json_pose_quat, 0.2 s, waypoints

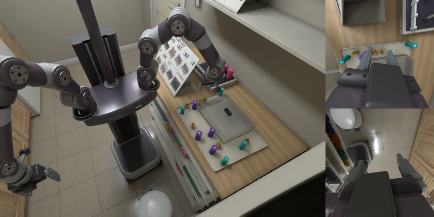R 322 -432 142, 0 0 -100, 0 -100 0, 94. L 224 483 141, -28 14 -95, 40 91 1, 44. Base. Camera 705 -101 840, -53 31 -79, 51 86 0
{"right": {"position": [0.322, -0.432, 0.142], "rotation": [0.000, 1.000, 0.000, -0.001], "gripper": 0.094}, "left": {"position": [0.224, 0.483, 0.141], "rotation": [0.155, -0.203, -0.966, -0.040], "gripper": 0.044}, "base": [0.000, 0.000, 0.000]}

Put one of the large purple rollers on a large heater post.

{"right": {"position": [0.322, -0.432, 0.143]}, "left": {"position": [0.242, 0.434, 0.120], "rotation": [0.150, -0.122, -0.981, -0.024]}}
